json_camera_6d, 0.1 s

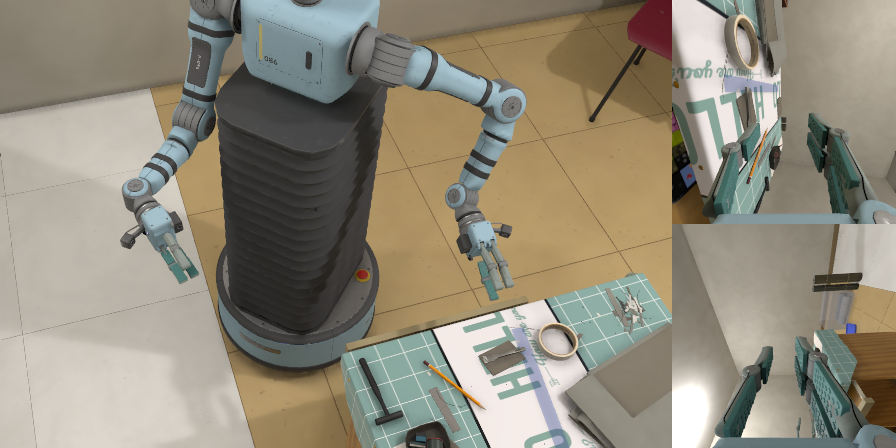R -314 90 1700, 54 67 -51, -1 61 79, 28. L 359 141 1824, 28 88 -38, 13 -43 -89, 60. Camera 1603, 6 -62 -78
{"right": {"position": [-0.314, 0.090, 1.700], "rotation": [-0.839, 0.427, -0.338, -0.007, 0.612, 0.791], "gripper": 0.028}, "left": {"position": [0.359, 0.141, 1.824], "rotation": [0.951, -0.198, 0.238, 0.133, -0.432, -0.892], "gripper": 0.060}}

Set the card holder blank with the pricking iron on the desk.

{"right": {"position": [-0.314, 0.090, 1.700], "rotation": [-0.839, 0.428, -0.336, -0.004, 0.612, 0.791], "gripper": 0.028}, "left": {"position": [0.358, 0.134, 1.821], "rotation": [0.950, -0.197, 0.240, 0.126, -0.464, -0.877], "gripper": 0.060}}
